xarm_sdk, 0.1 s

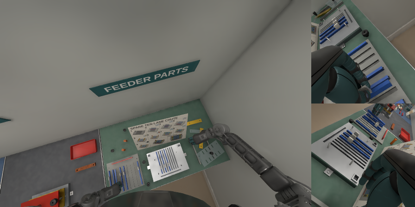R 251 -297 142, 0 0 -100, -38 93 0, 42, tips 15 19 124, 21 75 125, 4 76 125, -12 76 122. L -63 272 73, -3 10 -100, -29 95 10, 1, tips 15 -41 122, 21 -56 125, 5 -57 124, -13 -53 122. Base. Head 0 69. Camera 216 0 992, 36 0 -93, 0 -100 0
right.set_servo_cartesian([250.9, -296.7, 142.4, -179.9, 0.0, -157.8])
right.set_gripper_position(370)
right.move_thumb(14.6, 18.6, 124.3)
right.move_index(21.0, 75.4, 125.5)
right.move_middle(4.0, 75.5, 125.0)
right.move_ring(-12.5, 76.0, 121.8)
left.set_servo_cartesian([-62.7, 271.6, 72.9, 174.3, 0.0, -162.9])
left.set_gripper_position(5)
left.move_thumb(15.3, -41.0, 122.4)
left.move_index(21.0, -56.1, 124.6)
left.move_middle(4.6, -57.1, 124.3)
left.move_ring(-12.5, -53.1, 121.7)
base.move(0.0, 0.0, 0.0)
head.move(0.0, 68.8)

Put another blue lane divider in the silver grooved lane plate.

right.set_servo_cartesian([250.6, -296.6, 142.3, -179.8, 0.0, -157.8])
right.move_thumb(15.3, 18.4, 123.7)
right.move_index(21.0, 75.5, 124.9)
right.move_middle(4.0, 75.7, 125.0)
right.move_ring(-12.5, 75.9, 121.7)
left.set_servo_cartesian([-63.7, 270.8, 97.7, 174.3, 0.1, -162.9])
left.set_gripper_position(0)
left.move_thumb(16.4, -51.8, 118.1)
left.move_index(20.2, -48.4, 121.7)
left.move_middle(4.7, -54.0, 122.8)
left.move_ring(-12.5, -53.5, 121.7)
base.move(-0.1, 0.2, 0.0)
head.move(0.1, 68.6)
